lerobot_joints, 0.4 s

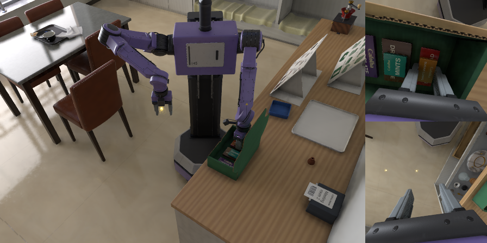R joints 142 51 38 127 -47 -79 80, 403 -212 187, 0 1 -100, 0 100 1, 59. L joints 128 -9 4 101 13 -30 69, 485 179 29, 0 0 -100, -84 54 0, 35. Torso joints 740. Base. Camera 1453 -12 1174, -70 -7 -71, -5 100 -6
{"right_j1.pos": 141.8, "right_j2.pos": 51.1, "right_j3.pos": 37.9, "right_j4.pos": 126.8, "right_j5.pos": -46.7, "right_j6.pos": -79.1, "right_j7.pos": 79.6, "right_grip.pos": 63, "left_j1.pos": 127.6, "left_j2.pos": -9.4, "left_j3.pos": 4.1, "left_j4.pos": 101.4, "left_j5.pos": 13.5, "left_j6.pos": -29.7, "left_j7.pos": 69.3, "left_grip.pos": 37, "t1.pos": 739.8, "forward.pos": 0.0, "left.pos": 0.0, "turn_left.pos": 0.0}

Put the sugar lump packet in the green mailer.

{"right_j1.pos": 141.9, "right_j2.pos": 51.1, "right_j3.pos": 37.9, "right_j4.pos": 126.8, "right_j5.pos": -46.7, "right_j6.pos": -79.2, "right_j7.pos": 79.7, "right_grip.pos": 63, "left_j1.pos": 127.6, "left_j2.pos": -9.5, "left_j3.pos": 4.1, "left_j4.pos": 101.6, "left_j5.pos": 13.4, "left_j6.pos": -29.5, "left_j7.pos": 69.3, "left_grip.pos": 49, "t1.pos": 739.7, "forward.pos": 0.0, "left.pos": 0.0, "turn_left.pos": 0.0}
